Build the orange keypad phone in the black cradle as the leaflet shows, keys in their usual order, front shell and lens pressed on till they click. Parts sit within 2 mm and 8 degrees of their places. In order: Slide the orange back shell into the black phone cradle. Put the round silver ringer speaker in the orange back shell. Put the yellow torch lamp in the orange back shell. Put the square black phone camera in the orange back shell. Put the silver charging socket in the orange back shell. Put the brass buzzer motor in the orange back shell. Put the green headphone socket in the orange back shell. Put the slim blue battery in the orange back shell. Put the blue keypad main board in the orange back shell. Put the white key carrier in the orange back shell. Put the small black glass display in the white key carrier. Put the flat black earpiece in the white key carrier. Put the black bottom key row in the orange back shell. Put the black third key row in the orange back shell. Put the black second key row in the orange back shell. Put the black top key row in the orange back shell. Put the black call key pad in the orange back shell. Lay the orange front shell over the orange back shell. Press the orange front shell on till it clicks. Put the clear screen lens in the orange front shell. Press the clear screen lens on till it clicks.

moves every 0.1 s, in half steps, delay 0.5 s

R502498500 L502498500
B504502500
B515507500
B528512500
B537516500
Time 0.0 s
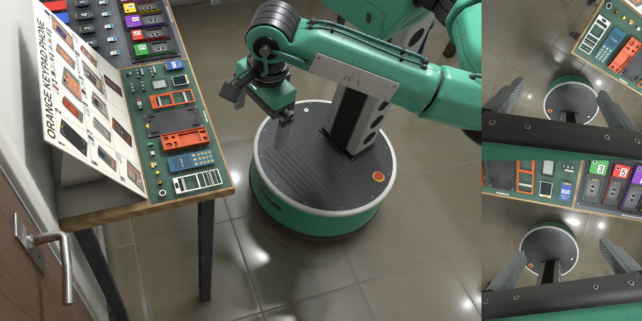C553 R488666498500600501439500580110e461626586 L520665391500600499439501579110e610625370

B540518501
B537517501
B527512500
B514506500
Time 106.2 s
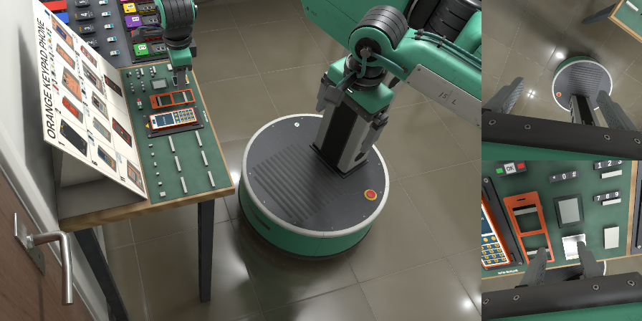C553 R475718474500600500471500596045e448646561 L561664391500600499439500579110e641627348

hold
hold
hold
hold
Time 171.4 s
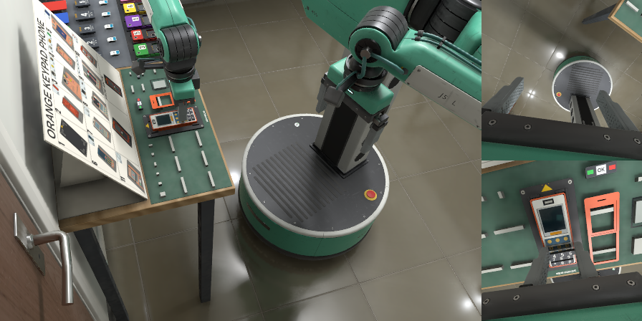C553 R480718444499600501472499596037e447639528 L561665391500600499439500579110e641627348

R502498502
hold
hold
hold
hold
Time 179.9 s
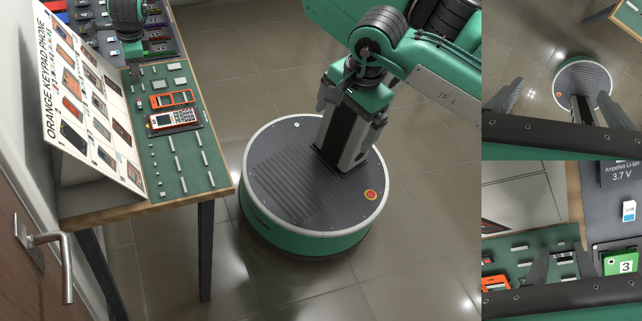C553 R444724482499600501472499596037e450640571 L560665391500600499439501579110e641627348

R535490459
R548496443e486494437
R555498436
R558498432
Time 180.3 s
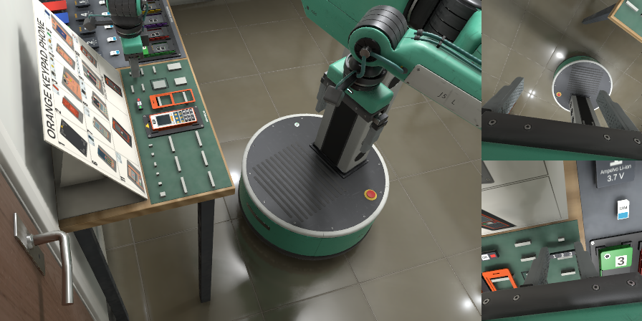C553 R444720482499600501472499596037e450638572 L560665391500600499439501579110e641627348

R560498433498500502500
R560498433
R560498433
R558498432e502502413
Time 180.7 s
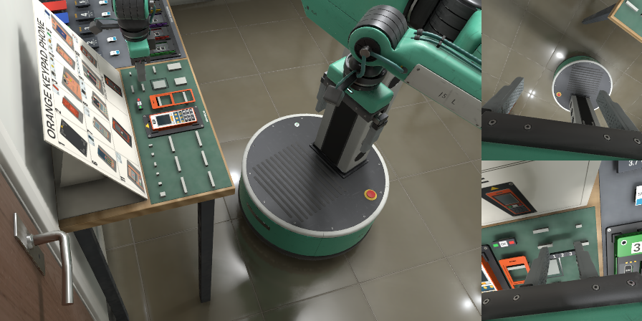C553 R451717474499600501472499596037e448637564 L560664391500600499439501579110e641627348

R557498434e503502417
R549500445e510504429
R537504459e507506446
R520508477
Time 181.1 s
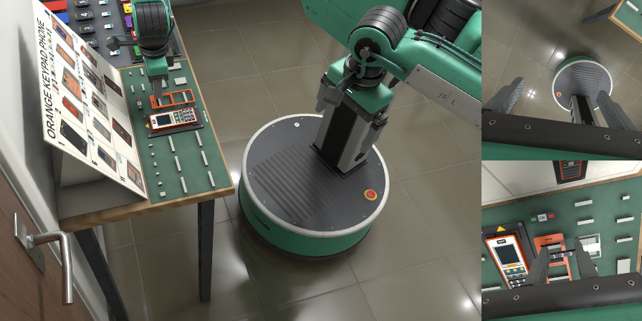C553 R463717460498600500472499596037e446638548 L560665391500600499439501579110e641627348

R507510493
R502508502
hold
hold
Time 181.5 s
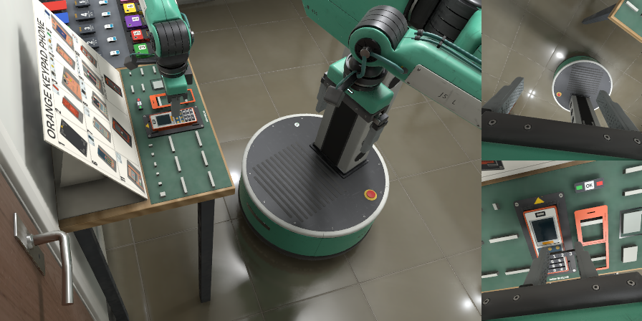C553 R475717446498600501472499596037e447638531 L560665391500600499439501579110e641626348

hold
hold
hold
hold
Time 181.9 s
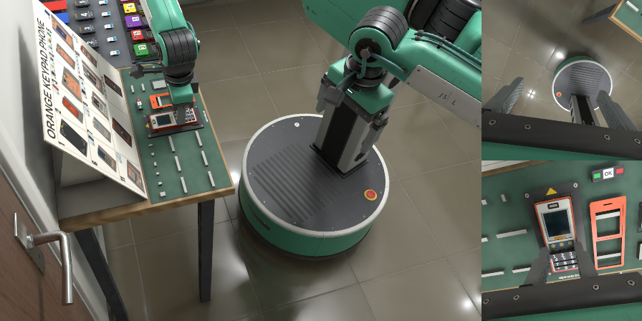C553 R478719443498600500472499596037e447639527 L560665391500600499439500579110e641627348

hold
hold
hold
R499498504
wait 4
R501500504
R502502502
R502504500
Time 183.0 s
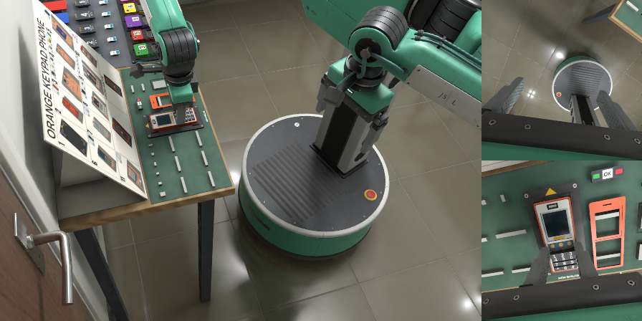C553 R478719443498600500472499596037e447639527 L561665391500600499439500579110e641627348

hold
hold
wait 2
R500500502
hold
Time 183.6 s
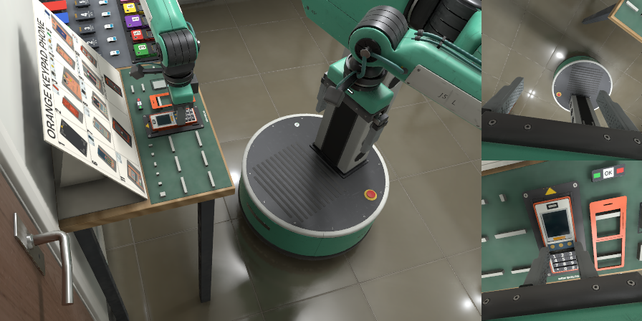C553 R478720443498600500472499596037e447640527 L561665391500600499439500579110e641627348

hold
R502498502
hold
hold
hold
hold
hold
R500498502500500500505
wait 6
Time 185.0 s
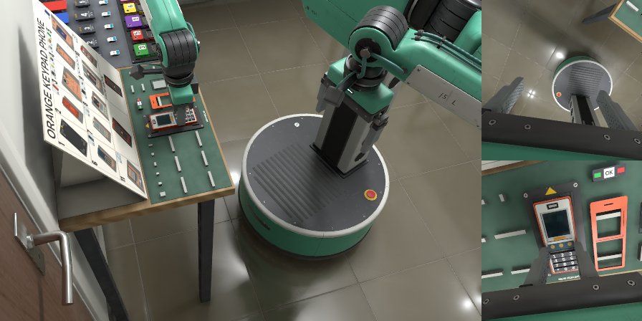C553 R478720443498600500472499596042e447640527 L561665391500600499439500579110e641627348

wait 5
R500490502
R495482505500500500505
R476482512
R454488521
R435494528500500498500
R426498531
R424500532
R426502531500498500500
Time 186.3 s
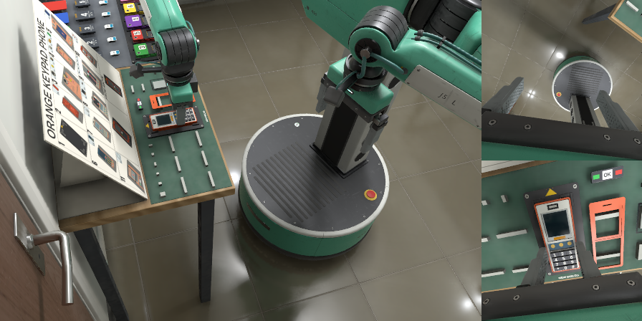C553 R477719443498600500472499596047e447639528 L561665391500600499439500579110e641627348

R439510525
R457518517500500498500
R478518511
R495514505
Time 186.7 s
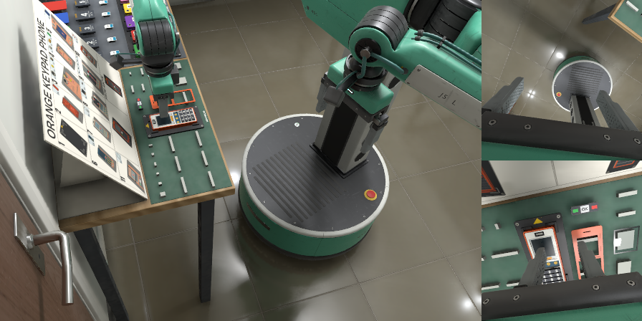C553 R465717448499600501472499596047e446639536 L560665391500600499439500579110e641627348

hold
R502500500
hold
hold
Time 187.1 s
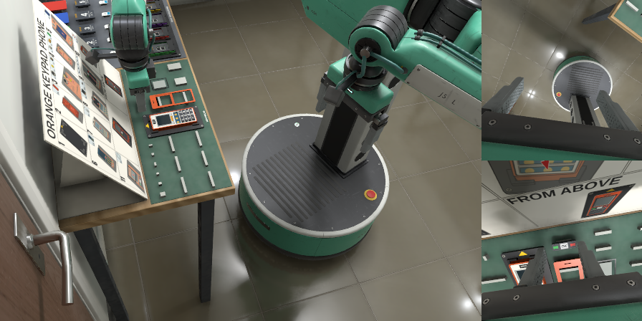C553 R451720453501600501471499596047e446640543 L560665391500600499439501579110e641627348

hold
hold
hold
hold
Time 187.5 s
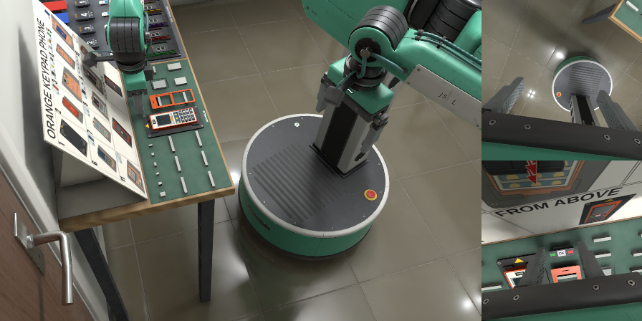C553 R451722453501600501471499596047e446641543 L561665391500600499439501579110e641627348

hold
hold
hold
R500498500500500500488
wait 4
R502500502
R502502502
hold
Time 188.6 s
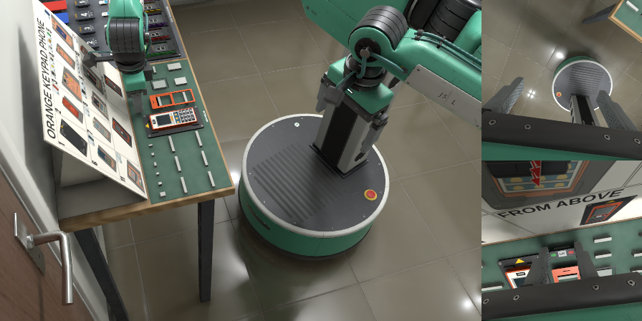C553 R450722453501600501471499596037e446641543 L560665391500600499439501579110e641627348

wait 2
R502490500e499488494
R509478497e499484494
R532474489
R558480477
R580488466
R589494462
R580500466
R563502476
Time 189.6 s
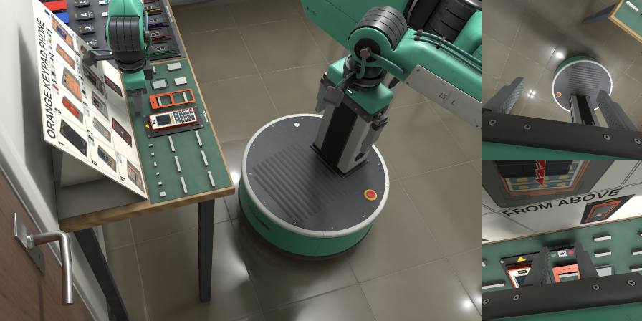C553 R451720452501600501471499596037e446639542 L560665391500600499439501579110e641627348

R536508488
R515512496
R504508501
hold
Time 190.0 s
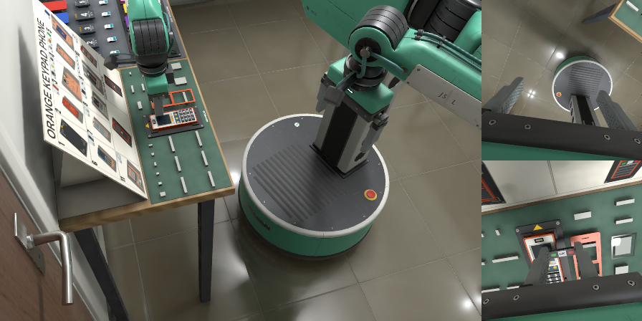C553 R466717446501600501471499596037e447639534 L561665391500600499439501579110e641627348

hold
hold
hold
hold
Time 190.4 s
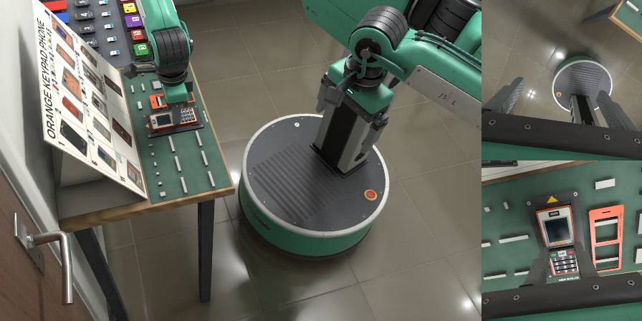C553 R475719442500600501471499596037e447640528 L561665391500600499439500579110e641627348

hold
hold
R500498502500500502500
hold
R502498502
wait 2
R500500502
